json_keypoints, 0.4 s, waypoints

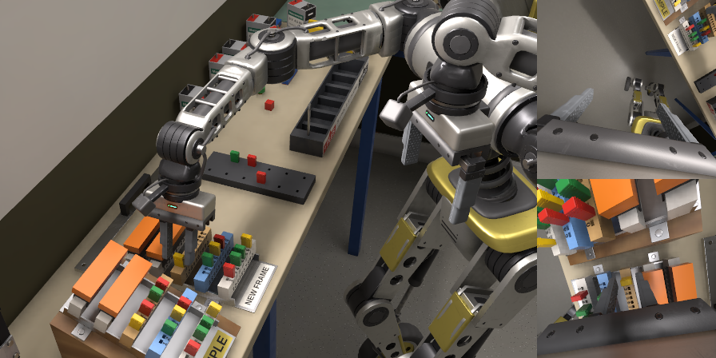R 596 16 939, 15 18 -97, 77 -64 0, 32. L 298 272 1222, 0 0 -100, 0 -100 0, 110. Base. Camera 688 782 1735, -24 -73 -64, -95 32 0
{"right": {"points": [578.3, -5.6, 1055.9, 576.6, 32.7, 939.3, 616.4, -0.6, 939.3]}, "left": {"points": [298.5, 271.8, 1341.5, 298.5, 206.8, 1221.5, 298.5, 336.8, 1221.5]}, "base": [0.0, 0.0, 0.000]}

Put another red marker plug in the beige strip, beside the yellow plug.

{"right": {"points": [531.3, -49.0, 1085.3, 524.9, -16.1, 967.2, 564.8, -49.2, 967.2]}, "left": {"points": [298.2, 271.8, 1341.4, 298.2, 206.8, 1221.4, 298.2, 336.8, 1221.4]}}
